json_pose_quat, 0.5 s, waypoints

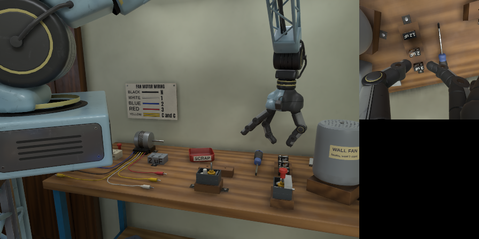R 748 261 123, -1 5 -100, -63 78 4, 31, tips 0 -28 176, 30 124 157, 0 26 178, -30 124 157. Base. Camera 170 -516 403, 26 94 -21, 96 -27 -3
{"arm": {"position": [0.748, 0.261, 0.123], "rotation": [0.003, -0.334, 0.942, 0.023], "gripper": 0.031, "thumb": [0.000, -0.028, 0.176], "index": [0.030, 0.124, 0.157], "middle": [0.000, 0.026, 0.178], "ring": [-0.030, 0.124, 0.157]}, "base": [0.000, 0.000, 0.000]}

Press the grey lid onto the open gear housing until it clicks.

{"arm": {"position": [0.908, 0.284, 0.065], "rotation": [0.022, -0.400, 0.916, 0.011], "index": [0.030, 0.125, 0.157], "ring": [-0.030, 0.124, 0.158]}}
